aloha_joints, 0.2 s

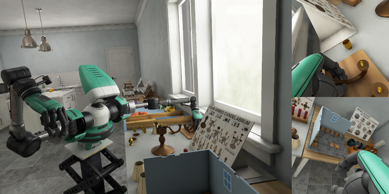R joints 108 71 -28 76 82 -115 -13, 465 -503 350, -1 1 -100, 96 27 -1, 27, tips 15 26 124, 24 68 126, 7 68 126, -10 40 67, -21 39 59. L joints 104 64 -84 44 123 -84 -67, 587 507 49, -10 -9 -99, -67 74 0, 5, tips 15 -36 124, 24 -56 126, 6 -56 125, -10 -40 61, -21 -39 56. Torso joints 121. Base. Camera 1044 -833 538, -54 83 -16, 84 54 -8
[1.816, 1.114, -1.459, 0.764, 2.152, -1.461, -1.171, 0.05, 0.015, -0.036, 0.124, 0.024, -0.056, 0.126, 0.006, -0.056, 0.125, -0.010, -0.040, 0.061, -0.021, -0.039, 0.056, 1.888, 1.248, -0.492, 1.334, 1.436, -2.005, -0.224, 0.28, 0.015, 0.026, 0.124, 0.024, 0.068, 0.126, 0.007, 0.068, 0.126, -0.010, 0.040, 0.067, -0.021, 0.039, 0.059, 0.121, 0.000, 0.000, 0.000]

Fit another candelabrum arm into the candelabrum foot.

[1.818, 1.113, -1.459, 0.764, 2.150, -1.463, -1.170, 0.00, 0.016, -0.045, 0.121, 0.023, -0.050, 0.123, 0.006, -0.052, 0.123, -0.010, -0.041, 0.058, -0.021, -0.040, 0.054, 1.888, 1.247, -0.492, 1.334, 1.436, -2.005, -0.224, 0.28, 0.015, 0.026, 0.124, 0.024, 0.068, 0.126, 0.007, 0.068, 0.126, -0.010, 0.040, 0.066, -0.021, 0.039, 0.059, 0.121, 0.000, 0.000, 0.000]
